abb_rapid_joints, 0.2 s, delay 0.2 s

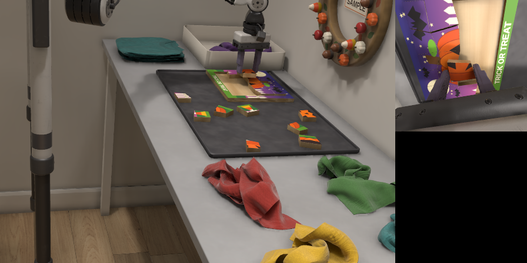R joints -63 97 101 84 82 80 62, 780 220 65, 0 0 -100, -99 -16 0, 48. Torso joints 589. Base. Camera 53 -1532 663, 29 87 -41, 96 -27 11
MoveAbsJ [-63.2,96.9,100.9,83.8,82.0,79.9,61.7], vmax, fine, tool0;
g_MoveTo 47.9;
Set_torso [589.2];
Set_base [0.0,0.0,0.0];

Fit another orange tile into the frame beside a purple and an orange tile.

MoveAbsJ [-65.6,96.1,101.6,81.9,82.5,79.4,67.0], vmax, fine, tool0;
g_MoveTo 39.1;
